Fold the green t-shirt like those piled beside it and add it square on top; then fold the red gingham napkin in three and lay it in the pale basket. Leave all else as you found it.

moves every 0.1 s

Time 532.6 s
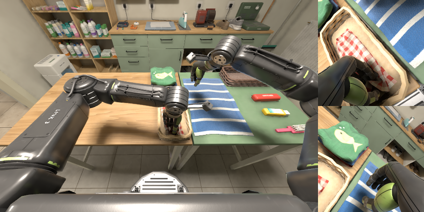C550 R551586367500600500491500600024t515527624i521566626m504566625r488567621l472569609e613550297 L521614314497592461493461408025t515473625i521432625m504434626r487434622l472431610e444560319 E500550

R518497497 L499500499498500500500i501498501
R514498497500499500500
R509499498
L499500498i500499500
hold
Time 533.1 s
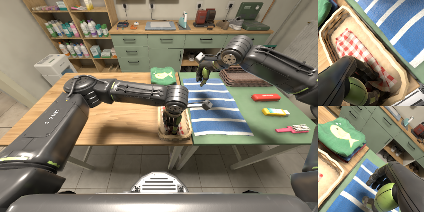C550 R557586366500600500490500599024t515527624i521566626m504566625r488567621l472569609e617551293 L521614314497592460493460409024t515473625i521432625m504434626r487433622l472431610e443560319 E500550

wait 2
Li500499501
L500499499
L500497499i500500501
L499494499i500499500
L499490500i500500499
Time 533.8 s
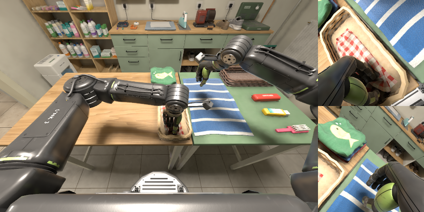C550 R556586366500600500490500599024t515527624i521566626m504566625r488567621l472569609e617551293 L521613314497592460493460409024t515473625i521432626m504434626r487433622l472431610e444560319 E500550

L499487500i500501499
L498487500
L498487501
L497488502
L496488502
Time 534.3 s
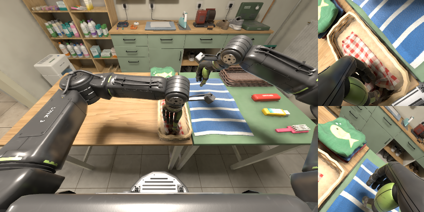C550 R556586366500600500490500599024t515527624i521566626m504566625r488567621l472569609e617551293 L521606315497591460493460409024t515473625i521433625m504434626r487433622l472431610e443556319 E500550

L495488503
L495489502
L495492501
L497495501
hold
